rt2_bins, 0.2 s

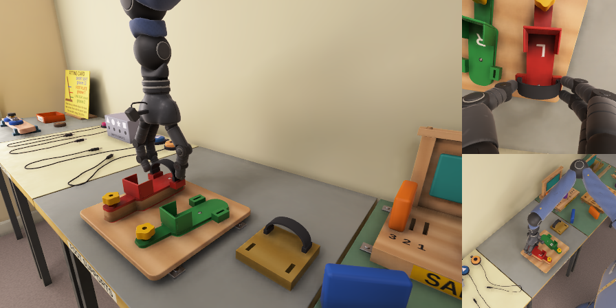R 692 -180 871, 0 -1 -100, 23 97 -1, 81, tips 0 -52 177, 15 51 178, -15 51 178. Camera 204 -547 1112, 88 34 -34, 36 -93 0

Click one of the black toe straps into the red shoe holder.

0 128 128 124 128 128 128 145 128 128 128 128 128 128 128 128 128
